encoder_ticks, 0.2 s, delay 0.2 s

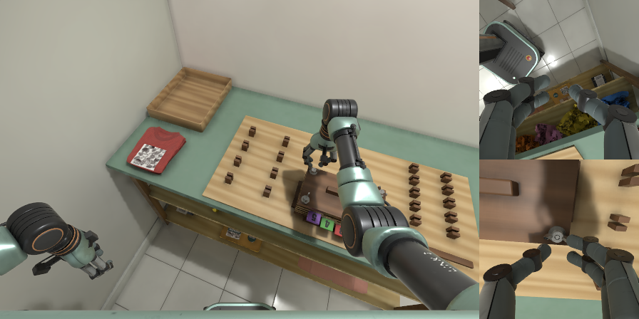R joints 34 3 63 3 -98 -77, 594 -264 968, 0 0 -100, 25 97 0, 18, tips 0 -18 146, 12 17 146, -12 17 146. L joints -36 65 131 49 -77 -105, 273 363 988, 0 0 -100, 79 61 0, 23, tips 0 21 146, 12 -19 147, -12 -20 147. Torso joints 890. Base. Head 0 54. Camera 126 1 1641, 58 0 -81, 0 -100 0
2439,2085,2766,2080,938,1172,18,0,-18,146,12,17,146,-12,17,146,1642,2789,3534,2608,1170,853,23,0,21,146,12,-19,147,-12,-20,147,890,0,0,2048,2048,2667

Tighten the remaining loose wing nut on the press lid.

2438,2088,2767,2082,939,1173,19,0,-19,146,12,17,146,-12,17,147,1642,2789,3534,2608,1170,853,23,0,21,146,12,-19,147,-12,-20,147,890,0,0,2048,2049,2667
